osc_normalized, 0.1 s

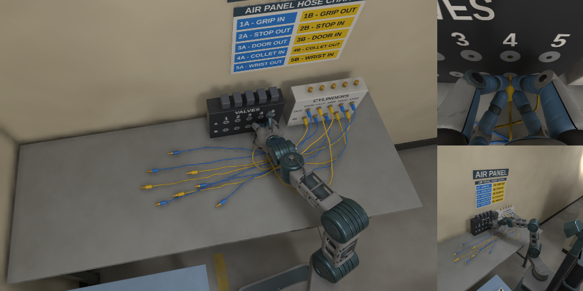R 738 -57 73, 73 -10 -68, -58 -63 -52, 14, tips 0 -16 157, 16 0 157, 0 17 158, -17 0 158. Base. Camera 176 332 1226, 43 -16 -89, -33 -94 1

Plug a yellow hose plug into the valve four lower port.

[0.003, -0.002, -0.001, 0.000, 0.000, 0.000, 0.99, 0.000, 0.000, 0.000, 0.000, 0.000, 0.000, 0.000, 0.000, 0.000, 0.007, 0.000, 0.000, 0.000, 0.000, 0.000]
